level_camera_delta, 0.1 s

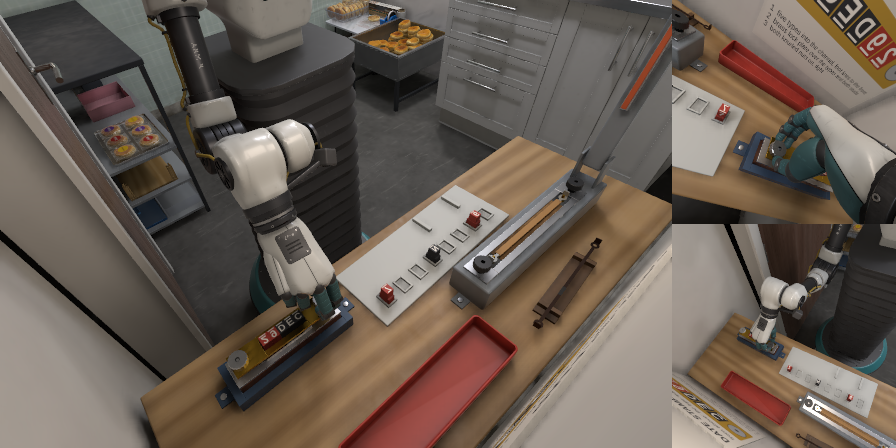R -62 474 294, 1 100 0, 54 0 -84, 19, tips 14 30 124, 24 66 125, 6 63 125, -9 41 58, -21 40 52. Base. Camera 551, -6 73 68, 100 8 0

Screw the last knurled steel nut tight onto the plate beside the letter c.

R501500500500556501485t503513497i499494499m499495498r500500499l500500500 B500500500
